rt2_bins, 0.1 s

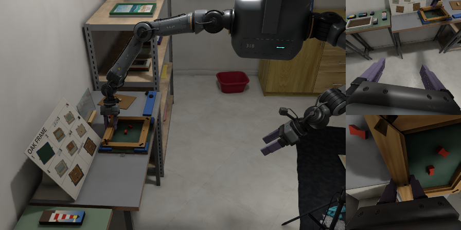R 218 -763 39, 34 5 -94, -14 99 1, 37. L 522 17 271, 6 -74 -67, -97 11 -22, 94. Base. Camera 1530 -115 1061, -81 -19 -56, -21 98 -2

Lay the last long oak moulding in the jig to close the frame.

0 128 129 124 128 128 128 181 128 128 128 128 128 128 0 128 128 128
